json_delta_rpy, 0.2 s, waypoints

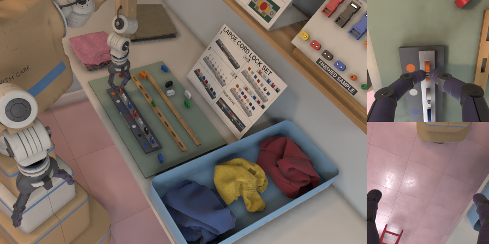R 388 -130 350, 0 0 -100, 0 100 0, 126, tips 0 -74 146, 0 74 147. L 20 474 56, 0 3 -100, 33 94 3, 4, tips 0 10 146, 0 -10 146. Base. Camera 812 -316 1153, -33 57 -75, 77 63 14

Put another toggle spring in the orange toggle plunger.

{"right": {"position": {"x": -0.1, "y": 0.4, "z": 0.2}, "rotation": {"roll": 0.0, "pitch": -0.1, "yaw": 0.0}}, "left": {"position": {"x": 0.0, "y": -0.1, "z": 1.0}, "grip": 0.04, "thumb": {"thumb_x": 0.0, "thumb_y": 2.0, "thumb_z": 0.0}, "index": {"index_x": 0.0, "index_y": -2.0, "index_z": 0.0}}, "base": {"forward": 0.4, "left": 0.0, "turn_left": -0.1}}
